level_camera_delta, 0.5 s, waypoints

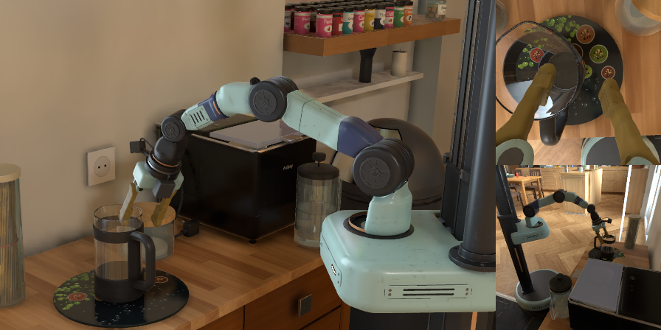R -193 558 1481, -35 90 25, 84 19 50, 55. Camera 1221, 1 29 96, 100 -3 0

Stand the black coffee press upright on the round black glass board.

R511437493500500500500
